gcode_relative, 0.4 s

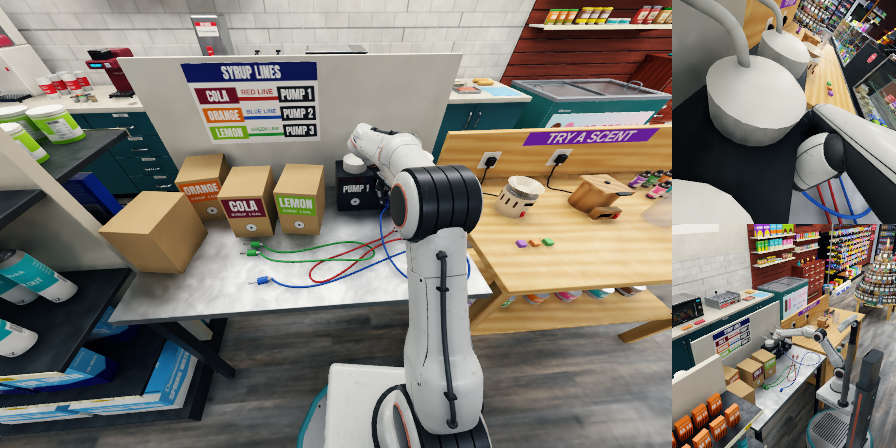R 724 -2 64, 12 8 -99, 0 -100 -8, 12, tips 19 51 176, 34 85 178, 8 83 178, -14 62 79, -32 60 72. Base. Camera 21 161 623, 71 4 -70, 6 -100 0

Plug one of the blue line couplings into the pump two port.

G91 G1 X-7.1 Y-1.6 Z-1.6 A0.4 B-0.2 C0.6 S0.0
M100 (base) 0.4 0.3 0.0
